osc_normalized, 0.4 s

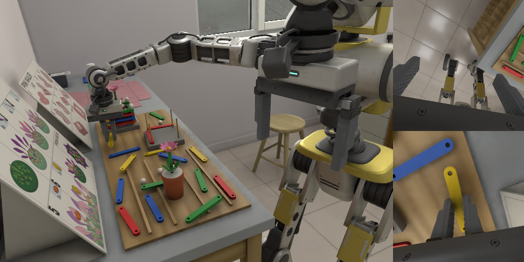R 479 -542 933, 0 0 -100, 90 -43 0, 14. L 447 140 1152, 0 0 -100, 0 -100 0, 110. Base. Camera 770 339 1355, -54 -72 -43, -78 62 -7

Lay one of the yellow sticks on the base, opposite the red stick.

[-0.446, 0.257, 0.384, 0.003, 0.003, 0.053, 0.81, 0.000, 0.000, 0.000, 0.000, 0.000, 0.000, -1.00, 0.000, 0.000, 0.000]
